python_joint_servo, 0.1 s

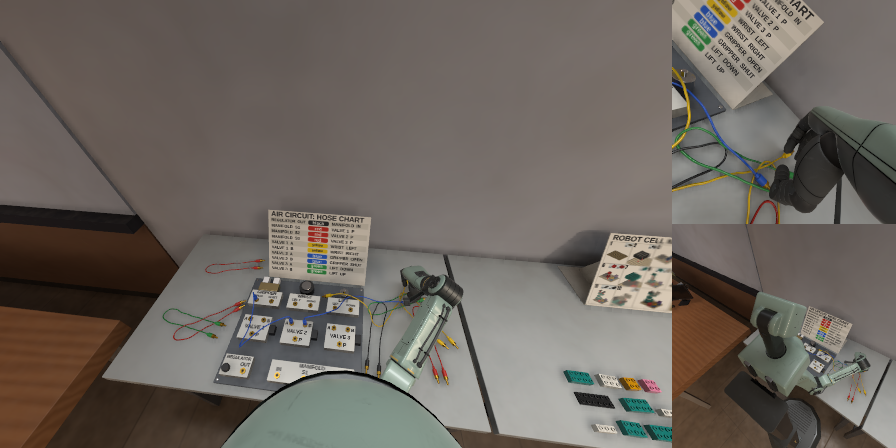R joints 36 14 94 27 -79 -47, 590 -245 82, 5 -4 -100, 98 20 4, 11, tips 22 35 128, 23 78 130, 8 53 89, -13 48 79. Torso joints 755. Base. Head 3 44. Camera 112 4 889, 72 4 -70, 5 -100 0
arm.servo_j([0.633, 0.252, 1.640, 0.471, -1.384, -0.819])
arm.gripper.move(0.011)
arm.move_thumb(0.022, 0.035, 0.128)
arm.move_index(0.023, 0.078, 0.130)
arm.move_middle(0.008, 0.053, 0.089)
arm.move_ring(-0.013, 0.048, 0.079)
torso.move(0.755)
base.move(0.000, 0.000, 0.000)
head.move(0.053, 0.769)

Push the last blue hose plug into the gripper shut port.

arm.servo_j([0.633, 0.244, 1.626, 0.476, -1.357, -0.831])
arm.move_thumb(0.023, 0.034, 0.128)
